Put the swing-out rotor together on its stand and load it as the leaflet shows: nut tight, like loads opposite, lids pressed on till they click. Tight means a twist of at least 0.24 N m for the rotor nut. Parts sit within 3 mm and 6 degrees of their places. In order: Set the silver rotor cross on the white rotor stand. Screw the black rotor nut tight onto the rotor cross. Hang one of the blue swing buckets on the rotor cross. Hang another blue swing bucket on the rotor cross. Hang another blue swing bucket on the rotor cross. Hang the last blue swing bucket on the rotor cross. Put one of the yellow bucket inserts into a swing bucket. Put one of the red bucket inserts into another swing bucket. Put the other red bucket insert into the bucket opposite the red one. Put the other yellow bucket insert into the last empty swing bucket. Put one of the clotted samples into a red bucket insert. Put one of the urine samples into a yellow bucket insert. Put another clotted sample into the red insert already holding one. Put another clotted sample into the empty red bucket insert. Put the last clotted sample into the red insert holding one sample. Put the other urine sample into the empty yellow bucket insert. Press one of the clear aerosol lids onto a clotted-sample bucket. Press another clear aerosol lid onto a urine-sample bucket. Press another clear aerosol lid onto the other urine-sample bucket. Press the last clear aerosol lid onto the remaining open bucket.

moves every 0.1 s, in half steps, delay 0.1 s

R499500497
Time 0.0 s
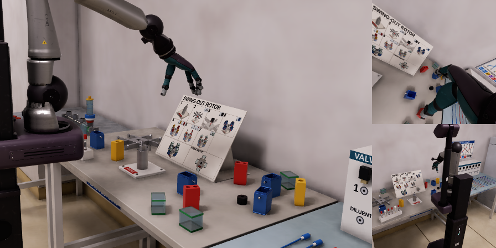C514 R498561600500600500589500547096t515488623i521606624m504606625r487607622l472604602e398472561

hold
Ri501500500r500489501l500498501
Ri502500500m501500500r500458494l502476507
R498498499i502500500m502500500r502437467l506446496
Rr503450448l507439468
Rl505462455
Rl501489465
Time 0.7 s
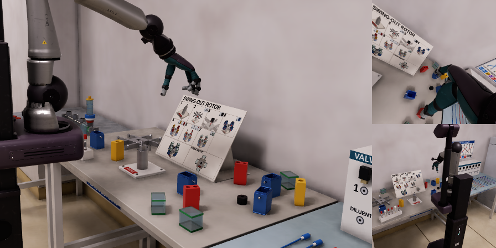C514 R498561600500600500589500546096t515488623i523605624m506606625r489543590l477549597e398472561

Rl500500486
Rr500501495l501500495
Rl501501497 B505501506
Rr500500498l501500498 B517504520
Rr500500499l500501499 B530508536
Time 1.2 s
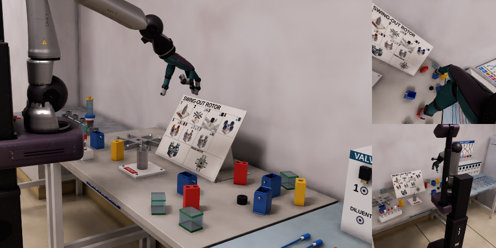C514 R497560601500600500588500547096t515488623i523606624m506606625r490540567l479538561e399472561

B536510542
B530509535
B515505518
hold
hold
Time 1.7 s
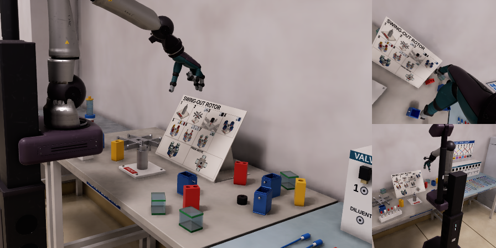C514 R503561626499600499582501557096t515488623i523606624m506606625r490540566l479539560e408472573

hold
hold
hold
hold
hold
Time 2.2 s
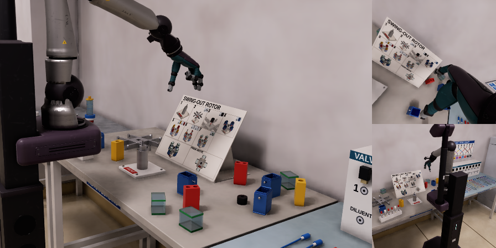C514 R502561624500600500582500557096t515488623i523606624m506606625r490540566l479539560e408472572

R495504506
R491510518
R482524544500498500500
R471536568500496500500
R460550593500494500500
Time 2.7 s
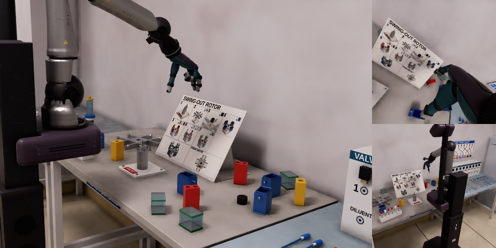C514 R500563628500600500582500557096t515488623i523606624m506606625r490540566l479539560e409472573

R454558608500494500500
R450562617500494500500
R449564622501494498500
R448564623503494500500
R448564623503494500500
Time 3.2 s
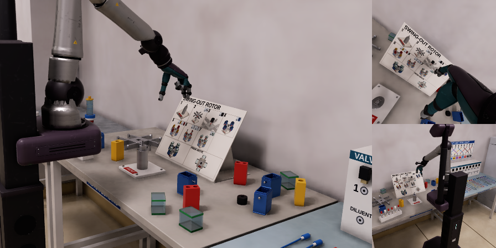C514 R491574650500600499580501560096t515488623i523606624m506606625r490540566l479539560e416472580

R448564623502494501500
R449564622500494500500
R449564622500494500500
R449564622501494498500
R449564622503494500500
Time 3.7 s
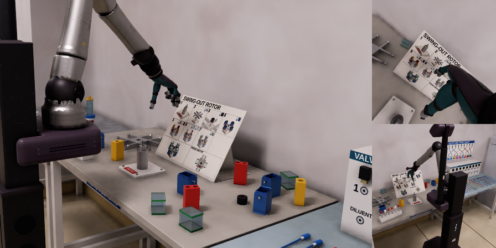C514 R482587674499600499577501563096t515488623i523606624m506606625r490540566l479539560e421477599

R447564620503494500500
R448562619
R448562619501494498500
R450564620501494498500
R449564622501494498500
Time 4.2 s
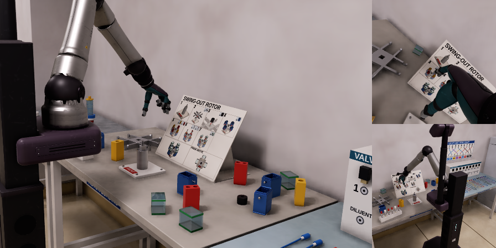C514 R472600699500600499575501566096t515488623i523606624m506606625r490540566l479539560e418487621

R449564622501494498500
R449564622502494501500
R449564622502494501500
R448564619502494501500
R448564619501494498500
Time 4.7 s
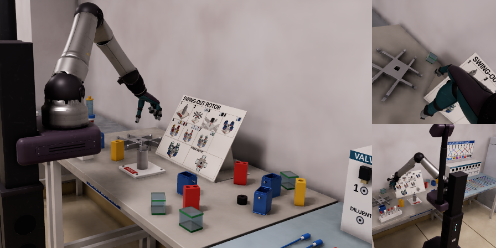C514 R462613723500600499572501569096t515488623i523606624m506606625r490540566l479539560e415502639

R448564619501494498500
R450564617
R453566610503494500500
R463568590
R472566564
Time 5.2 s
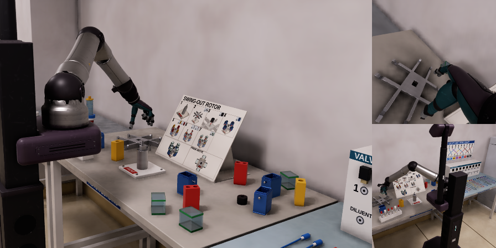C514 R452626747500600499569500572096t515488623i523606624m506606625r490540566l479539560e413523653

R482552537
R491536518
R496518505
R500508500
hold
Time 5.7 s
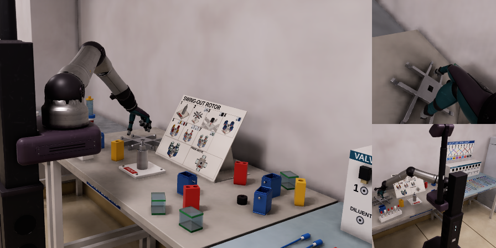C514 R449635754500600500569500573096t515488623i523606624m506606625r490540566l479539560e413537658

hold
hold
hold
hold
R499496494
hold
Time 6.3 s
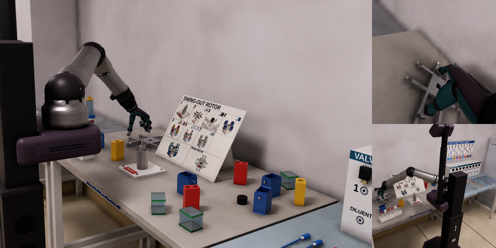C514 R449636754500600500569500573096t515488623i523606624m506606625r490540566l479539560e413537658

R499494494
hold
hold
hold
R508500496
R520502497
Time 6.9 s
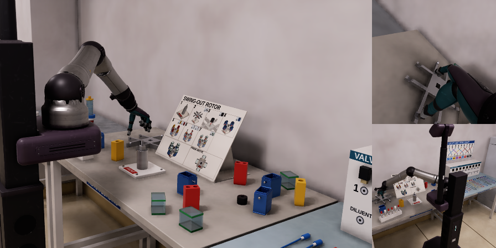C514 R449635753500600500569500573096t515488623i523606624m506606625r490540566l479539560e413536658

R545506496
R567512498
R574524498
R570536497
R547546498
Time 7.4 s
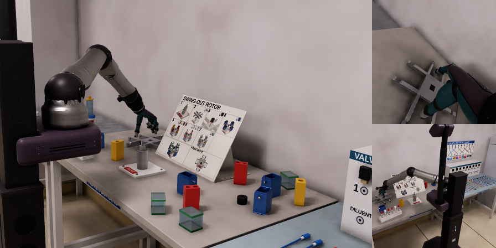C514 R459638753500600500569500573096t515488623i523606624m506606625r490540566l479539560e419539658

R525548496500500500500
R510540497
R502530497
hold
hold
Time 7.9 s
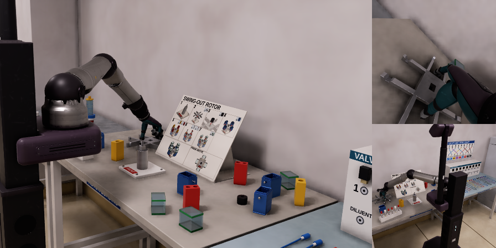C514 R464647753500600500569500573096t515488623i523606624m506606625r490540566l479539560e424548659

hold
R500498497
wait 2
Rt500511501i500485501m500488500
hold
R500498497t500514501i501488500m500488500
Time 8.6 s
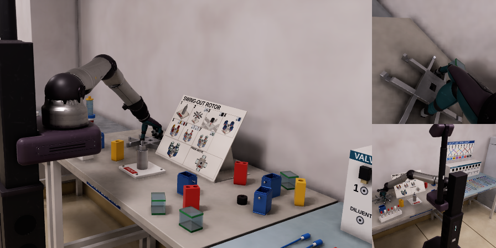C514 R464647753500600500569500573089t515494624i523596626m506599625r490540566l479539560e424548659

Ri501500500
Rt500507501i500497501m500498500r500500499l500500499
Rt501520501i499489501m500491500r500500497l500500497
Rt502534498i498480500m500484498
Rt502535497i499480500m500482498r500500497l501500497
R500492497t502537495i499478499m500480497r500500497l501501497
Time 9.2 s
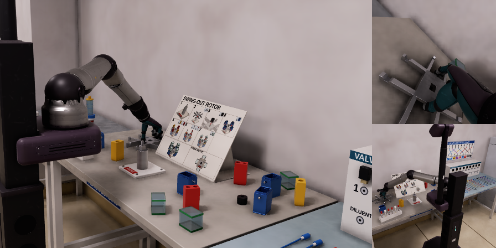C514 R464647753500600500569500573075t515503625i524593626m506593625r490540564l479539558e424549659

R500480497r500500497
R500456497r500500497l500500498
R500422497r500500497l500500498
R501390498
R500372497m500482498r500501497l500501498
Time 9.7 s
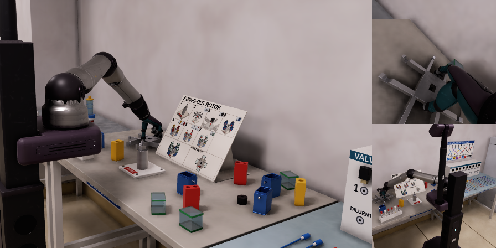C514 R464643753500600499569500573074t515503625i524592625m506592625r490540560l479540554e424545659

R500366497
R500364497
R500366497r499501499l500501499
R500366497
R501368496
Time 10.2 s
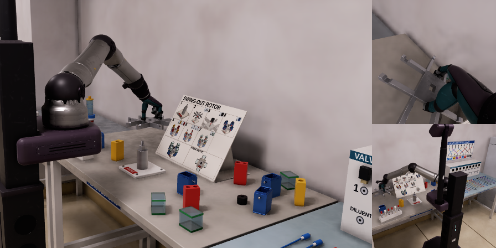C514 R464619753500600500569500573074t515503625i524591625m507592625r490541557l479541552e423528654

R501368496t503538495m499482498r500502499
R499368494
R498368496
R498372496
R500382497
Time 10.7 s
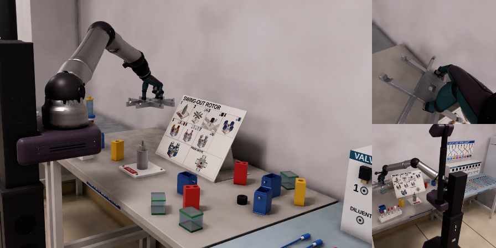C514 R464594753500600500569500573074t516503625i524591625m506592625r490543556l478541551e424517649

R501404496
R500434497
R499460494
hold
hold
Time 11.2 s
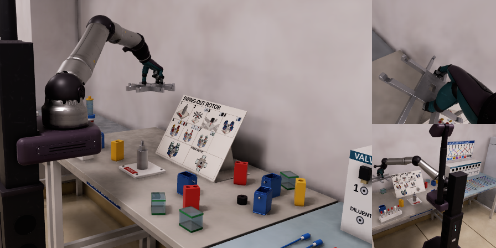C514 R464578753500600500569500573074t516503625i524591625m506592625r490543556l478541551e424512646

hold
hold
R500494497
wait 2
B498497505
B493489518
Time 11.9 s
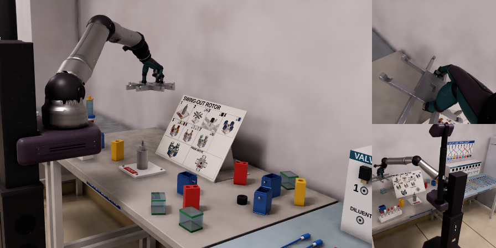C514 R464577753500600500569500573074t516503625i524591625m506592625r490543556l478541551e424512646

B487477536
B482467551
B480462560
Rt501538495 B480462560
B482467553
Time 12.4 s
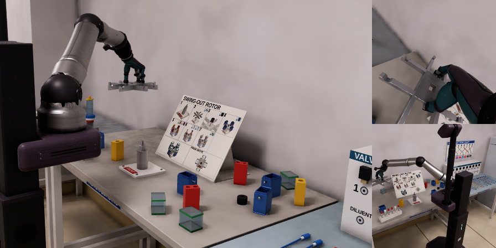C514 R439577746500600500558500582074t516503625i524591625m506592625r490543556l478541551e414511634

B487476539
B493488520
hold
hold
hold
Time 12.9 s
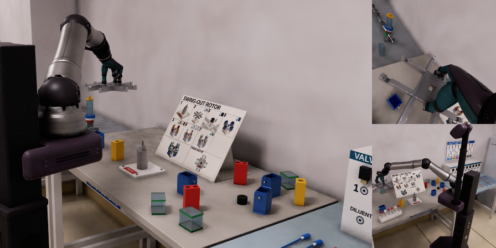C514 R419577738500600500548500588074t515503625i524591625m506592625r490543556l478541551e407513624

hold
hold
hold
hold
R504496489500496500500
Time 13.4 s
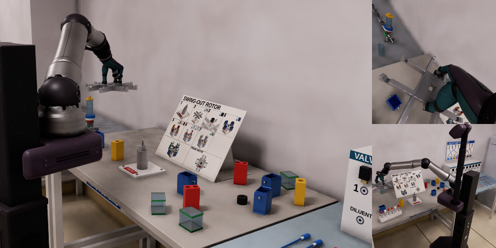C514 R419577738500600500548500588074t515503625i524591625m506592625r490543556l478541551e407512624

R511500476500492500500
R526508449500482500500
R539520423500472500500
R552528401500462500500
R559534385501456502500
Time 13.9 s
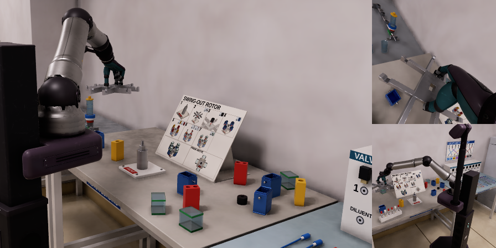C514 R422579733500600499541500591074t515503625i524591625m506592625r490543556l478541551e410506619

R562538375501452502500
R564538371500452500500
R564538371500450500500
R564538371500450500500
R565538372500450500500
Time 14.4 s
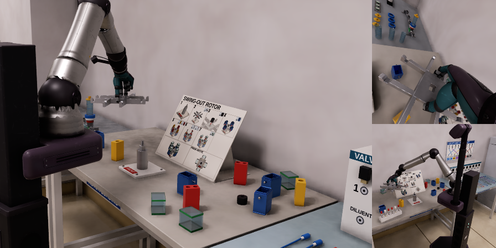C514 R435588709501600500511500599074t515503625i524591625m506592625r490543556l478541551e429493604

R565538372500450500500
R565538372500450500500
R565538372500450503500
R565536372500450503500
R565536372500450503500
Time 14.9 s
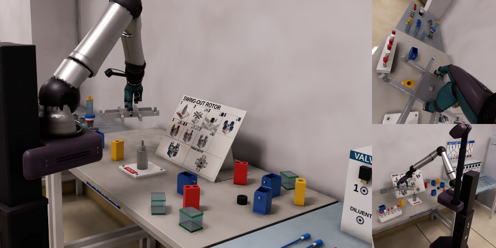C514 R448597685502600500477501597074t515503625i524591625m506592625r490543556l478541551e457494586

R563540376501452502500
R559544385501454502500e603574398
R548548406500462503500
R535550429500472503500
R522542457498482501500
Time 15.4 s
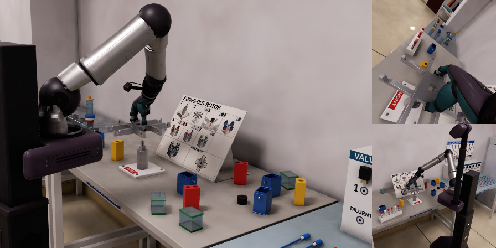C514 R461607660501600500446500584074t515503625i524591625m506592625r490543556l478541551e481508564

R510532477
R504516489500496500500
R501506494
hold
hold
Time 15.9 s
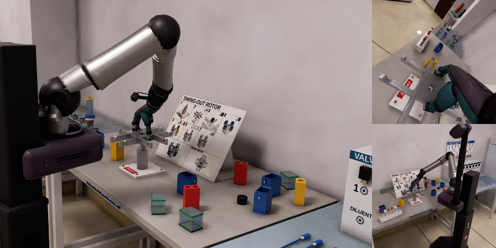C514 R463613656501600500441500581074t515503625i524591625m506592625r490543556l478541551e484512563

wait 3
Rt503537495i498480499m500482498
hold
R497494500
hold
hold
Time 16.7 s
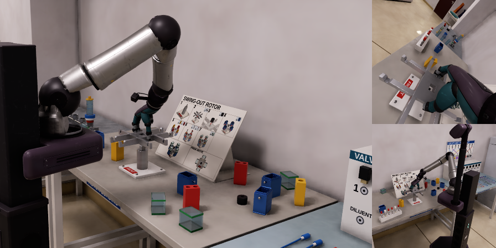C514 R463613656500600500441500581074t516503625i523591625m506592625r490543556l478541551e484512563

hold
hold
R500496503498500501500
R502500506495500504500
R502508509
R502516509495500504500
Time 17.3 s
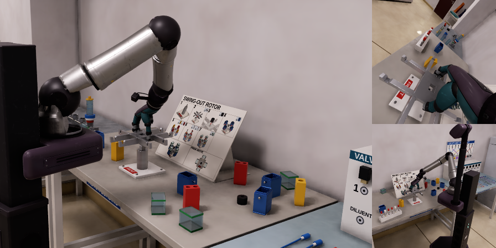C514 R463614657500600499441500581074t516503625i523591625m506592625r490543556l478541551e484512564

R501526507
R500532503
R500534500498500501500
R500530497
R499526498
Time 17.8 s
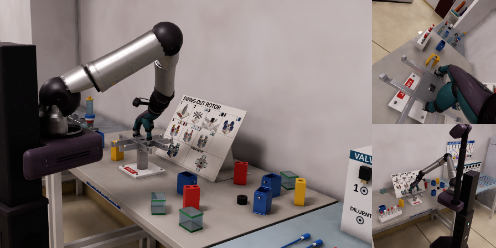C514 R463620658498600497441501581074t516503625i523591625m506592625r490543556l478541551e486516567

R499522498t501537495
R499516498
R499508498
hold
hold
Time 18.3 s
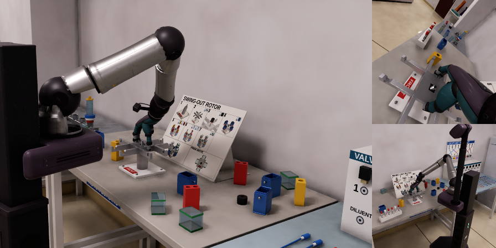C514 R463624658498600497441501581074t515502625i523591625m506591625r490543556l478541551e488520569

R499502498t501529498i499485500m500487499
Rt500510500i500495500m500496500
R499500498t500499500i500501500m500501500
R500498497t500497500i500503500m500503500
R500492497t500496500i500505500m500505500
R500484497t500493500i500506500m500509500r500498504l500500503
R503460495i500506500m500506500l500499503
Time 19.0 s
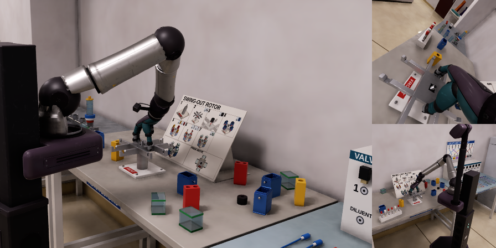C514 R463624658498600497441501581083t515498625i524596625m506596625r490543556l478541551e488520569

R510440487500504500500t500497500r500498507l501498506
R531432471500510500500r500500504l500499503
R554438452500516500500r500500504l500500503
R578454431500522500500l500500502
R597470416501528502500r500500502
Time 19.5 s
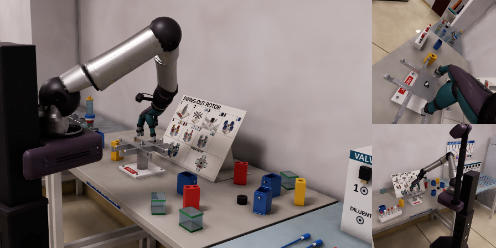C514 R468613654498600497445501584093t515493625i524601625m506601625r490541564l478540557e485513562

R608482407502532499500r500500502
R612490404502534499500l501500501
R611494402502534499500r500499501
R612494404500534500500
R614496402500534500500l500499501
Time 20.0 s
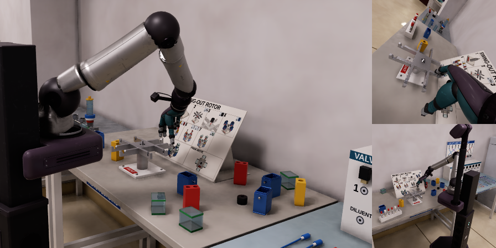C514 R490610636498600499465500594093t515493625i524601625m506601625r490541566l479540559e484510543

R614498402499534498500
R611500402500534497500
R612500404500534497500
R611500402500532497500
R614502402499532498500
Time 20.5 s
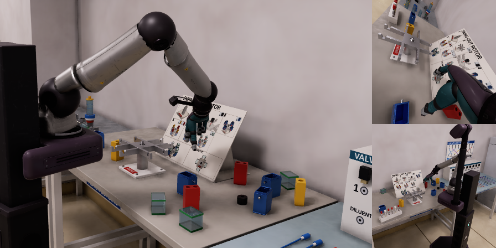C514 R512610617498600500488500599093t515493625i524601625m506601625r490540566l479539560e481511529

R611508402500532500500
R611514405500534500500
R609522406500534497500
R607532406500534497500
R603540408500532497500
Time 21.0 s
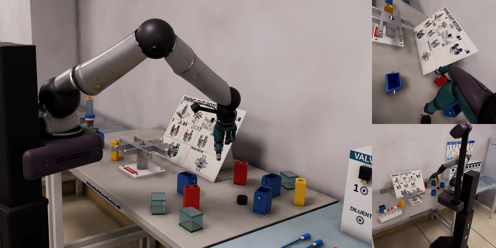C514 R535613599499600500510500599093t515493625i524601625m506601625r490540566l479539560e481515520

R597548413499530498500
R578562431499524498500
R559574449499518498500
R534584468
R516584485
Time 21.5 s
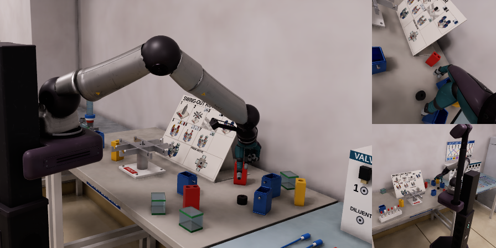C514 R552625584499600500527500596093t515493625i524601625m506601625r490540566l479539560e485525516

R505568493
R499548498
hold
R497510500
hold
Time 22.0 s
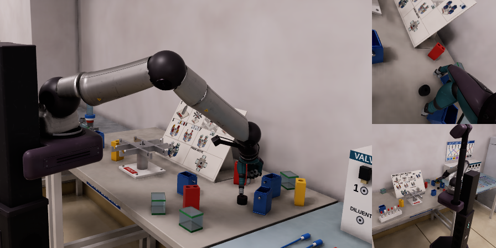C514 R554636583499600500528500596093t515493625i524601625m506601625r490540566l479539560e488534516

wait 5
R496498501
hold
hold
hold
R495510504t500505500i500494500m500494500
R495524507t500511500i500488500m500488500
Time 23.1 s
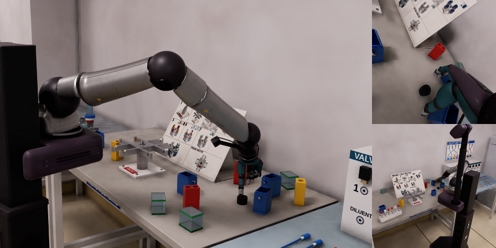C514 R553636583499600500528500596093t515493625i524601625m506601625r490540566l479539560e488534516

R495542507t500510500i500488500m500488500
R495550504500500497500t500509499i500488500m500488500
R496546501t500510500i500488500m500488500
R497532500t500511500i500495500m500495500
Rt500504500i500495500m500495500
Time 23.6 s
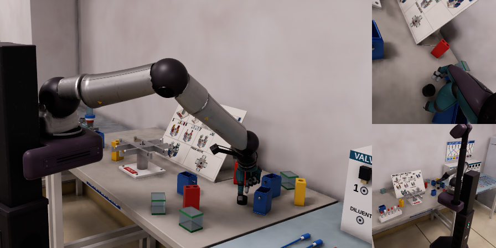C514 R553644584500600500528500596060t515508624i524582625m506583626r490540566l479539560e490539517

Rt500503500m500497500
Rt500503500
Rt500508499i500496499m500496499r500500499l500500499
Rt500502500i500499500m500499500r499500500l500501500
Ri500501500r500500501
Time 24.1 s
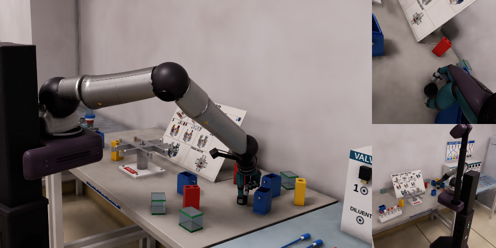C514 R553646584500600500528500596045t515516624i524577625m506577625r490540566l479539560e490541517

Rt500504500i500495500m500495500r500500501
Rt500503500i500499500m500498500
R497500500t501515497i499493499m500493498r500500498l501500498
Rt500504500i500496500m500495500r500500499l500499500
R497502500t499503500
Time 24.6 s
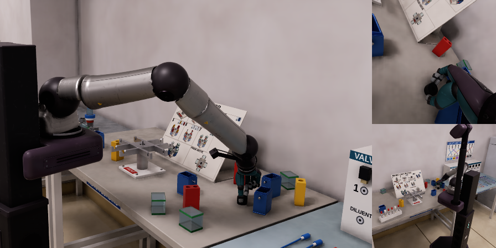C514 R553646584500600500528500596031t516526623i523572625m506571624r490540566l479540559e490541516

R497502500t500501500i501500500m500499500
R497500500t501517495i499494498m500494497r500501498l501501498
R497490500t503530489i498487496m500488495r500500497
R497474500t503532487i498485496m500486494r500500497l501501497
R497446500t503531488i498483496m500484494r500500497l501500498
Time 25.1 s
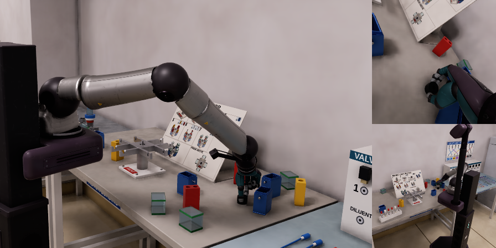C514 R553646584500600500528500596026t516528623i523570625m506570624r490540563l479540558e490541516

R496418501r500500497l500500498
R494394505500498500500i498483495r500500497l500500498
R484382512500494500500t503531487m499484494r500500497l500500498
R465394527500486500500
R442414546500476500500r500501497l500501498e477446503
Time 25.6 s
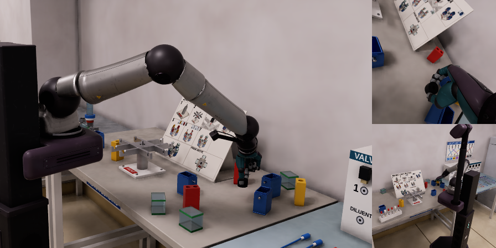C514 R552629585501600500527499596026t516528623i523569625m506569624r490540559l479540554e487530516

R417442566498464501500
R400460579498456501500
R390472587500450500500r500501499l500501498
R385478590501448502500t503528489i499486496m500486495
R385478590501448502500t502521493i499490497m500489496r499501499
